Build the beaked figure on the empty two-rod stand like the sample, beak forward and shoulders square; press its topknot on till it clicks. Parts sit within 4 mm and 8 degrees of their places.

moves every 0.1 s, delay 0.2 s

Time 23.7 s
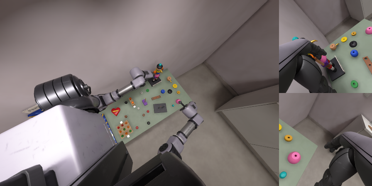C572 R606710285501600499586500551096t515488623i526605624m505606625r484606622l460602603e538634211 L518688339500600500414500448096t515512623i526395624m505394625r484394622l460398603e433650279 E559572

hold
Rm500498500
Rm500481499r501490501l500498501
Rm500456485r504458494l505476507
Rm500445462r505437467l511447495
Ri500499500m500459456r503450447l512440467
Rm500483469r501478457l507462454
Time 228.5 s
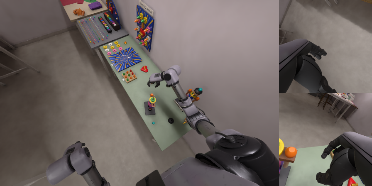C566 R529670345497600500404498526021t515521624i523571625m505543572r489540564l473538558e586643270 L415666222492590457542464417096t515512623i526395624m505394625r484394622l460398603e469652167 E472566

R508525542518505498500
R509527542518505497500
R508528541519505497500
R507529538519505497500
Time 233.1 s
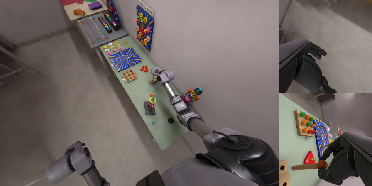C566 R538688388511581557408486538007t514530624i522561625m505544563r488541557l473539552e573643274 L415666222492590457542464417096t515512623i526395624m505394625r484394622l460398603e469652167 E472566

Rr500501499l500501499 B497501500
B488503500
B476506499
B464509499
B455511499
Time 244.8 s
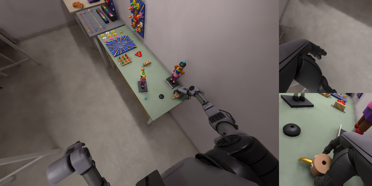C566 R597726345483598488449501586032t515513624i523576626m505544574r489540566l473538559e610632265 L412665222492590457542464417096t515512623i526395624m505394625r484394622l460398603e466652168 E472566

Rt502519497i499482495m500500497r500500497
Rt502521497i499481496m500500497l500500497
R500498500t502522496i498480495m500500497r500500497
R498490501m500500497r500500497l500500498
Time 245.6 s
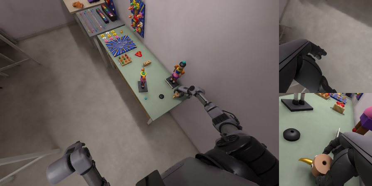C566 R595720346483598489450501586029t513515624i523574625m505544568r489540560l473538555e613630263 L412665222492590457542464417096t515512623i526395624m505394625r484394622l460398603e466652168 E472566

R472455509500506500500
R472456509500506501500m500500497l500501498
R471457509500506501500m500501498r500501499
R470457510500506501500
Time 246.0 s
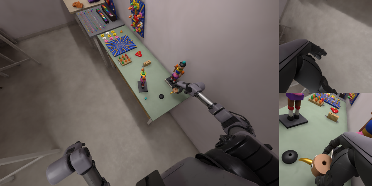C566 R584701349483598490457501590029t514515624i523574625m505544565r488541557l473539553e621625258 L412665222492590457542464417096t515512623i526395624m505394625r484394622l460398603e466652168 E472566

R469458511500506501500m500501499r500501499l500501499
R469458511499506500500
R468458511499506500500
R468459511500506500500
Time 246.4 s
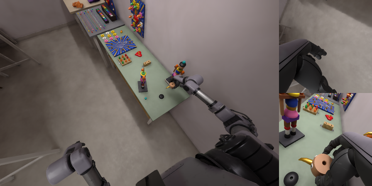C566 R571682354481598492466501594030t514515624i523574625m505545563r488542556l472539551e622623260 L412665222492590457542464417096t515512623i526395624m505394625r484394622l460398603e466652168 E472566

R468461510500505501500
R467460511500505501500
R466460512500506500500
R464461512500506500500
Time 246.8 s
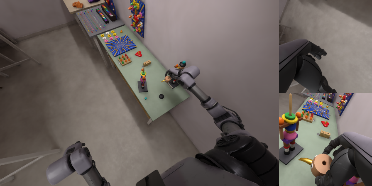C566 R557664358480598493474501597030t514515624i523574625m505545563r488542556l472540551e614628266 L412665222492590457542464417096t515512623i526395624m505394625r484394622l460398603e466652168 E472566

R463464512500505500500
R462468514500505499500
R458470515500506499500
R455477515500506500500
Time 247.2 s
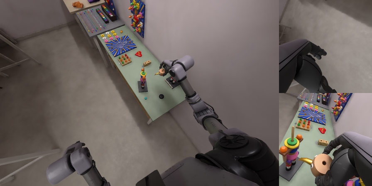C566 R541647364480598495483501598030t514515624i523574625m505545563r488542556l472540551e592637275 L412665222492590457542464417096t515512623i526395624m505394625r484394622l460398603e466652168 E472566

R454485515500505500500
R452493515500505500500
R454500515500505499500
R466507511500504499500
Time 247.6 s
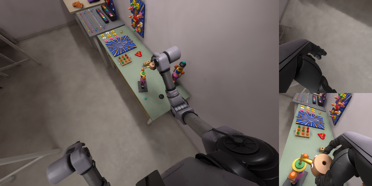C566 R522638371479598497491501600030t514515624i523574625m505545563r488542556l472540551e559638284 L412665222492590457542464417096t515512623i526395624m505394625r484394622l460398603e466652168 E472566

R478511507501503500500
R491508503501502500500
hold
R500500501
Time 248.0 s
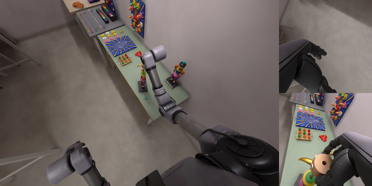C566 R509641375480598498497501600030t514515624i523574625m505545563r488542556l472540551e541635284 L412665222492590457542464417096t515512623i526395624m505394625r484394622l460398603e466652168 E472566

Rt504521496r500501500l500501500
hold
hold
R501501501500499500500
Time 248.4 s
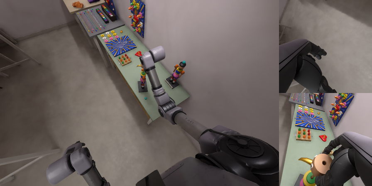C566 R508642375480598498497501600030t514515624i523574625m505545563r488543556l472540551e540635284 L412665222492590457542464417096t515512623i526395624m505394625r484394622l460398603e466652168 E472566

R501503501500498500500
R500505501
R500506500
R500507500
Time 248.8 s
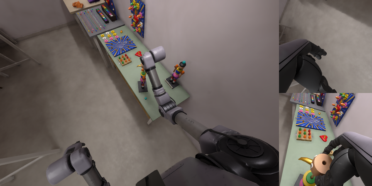C566 R508643375480598498496501600030t515515624i523574625m505545563r488543556l472541551e540635284 L412665222492590457542464417096t515512623i526395624m505394625r484394622l460398603e466652168 E472566

R500509500
R500513500
R500518500
R500523500500500501500
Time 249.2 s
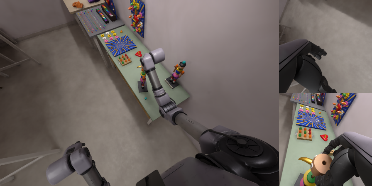C566 R508646375480598498495501600030t515515624i523574625m505545563r488543556l472541551e541636283 L412665222492590457542464417096t515512623i526395624m505394625r484394622l460398603e466652168 E472566

R500528500
R500525500500500500500
R500519500
R500510500
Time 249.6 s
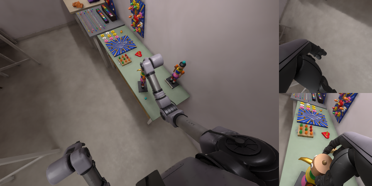C566 R508657375479598498495501600030t515515624i523574625m505545563r488543556l472541551e543638280 L412665222492590457542464417096t515512623i526395624m505394625r484394622l460398603e466652168 E472566

hold
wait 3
R500501500t501511499i499490498
R500502500t500501500i500499500
Rt500499500i500501500
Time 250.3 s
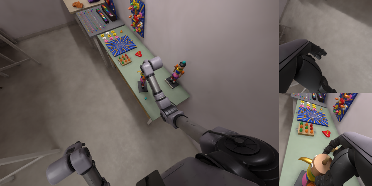C566 R508661375479598498495501600030t515515624i523574625m505545563r488543556l472541551e543639278 L412665222492590457542464417096t515512623i526395624m505394625r484394622l460398603e466652168 E472566

hold
Rt500499500i500501500
hold
Rt500495500i500505500m500500501
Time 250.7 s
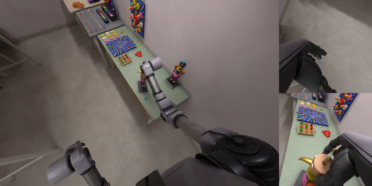C566 R508661375479598498495501600033t514513624i523576626m505545563r488543556l472541551e543639278 L412665222492590457542464417096t515512623i526395624m505394625r484394622l460398603e466652168 E472566

R501499500t501493500i501509500m500499505r500498504l500498504
R507494501m500499506r500497506l500499504
R514490502t500498500m500500506r500497507l500499504
R518495499500500499500m500500506r500499506l500499504
